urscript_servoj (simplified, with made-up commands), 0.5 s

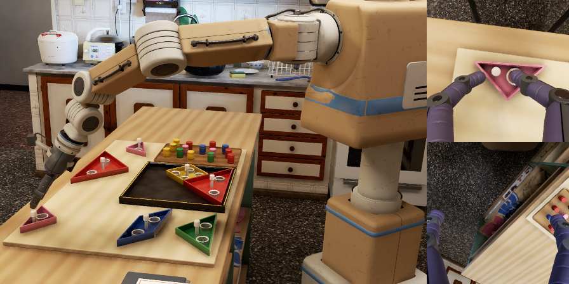R joints 125 1 -106 78 -84 37 74, 399 -88 1172, 0 0 -100, 0 100 0, 126, tips 0 -74 146, 0 74 147. L joints 91 86 -126 66 -37 -10 -132, 288 794 922, 23 45 -86, 89 -45 0, 29, tips 0 23 145, 0 -23 146. Torso joints 592. Base. Camera -867 960 1430, 83 -45 -31, -47 -88 3
right: servoj([2.1786, 0.0226, -1.8423, 1.3562, -1.4642, 0.6393, 1.2843])
right: rq_move(0)
right: set_thumb([0.000, -0.074, 0.146])
right: set_index([0.000, 0.074, 0.147])
left: servoj([1.5911, 1.4993, -2.1943, 1.1605, -0.6492, -0.1661, -2.2985])
left: rq_move(196)
left: set_thumb([0.000, 0.023, 0.145])
left: set_index([0.000, -0.023, 0.146])
set_torso([0.592])
set_base([0.000, 0.000, 0.0000])

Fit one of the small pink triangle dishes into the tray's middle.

left: servoj([1.5378, 1.4783, -2.2174, 1.1186, -0.5710, -0.1342, -2.2874])
left: set_index([0.000, -0.024, 0.146])
set_base([0.000, 0.000, -0.0002])
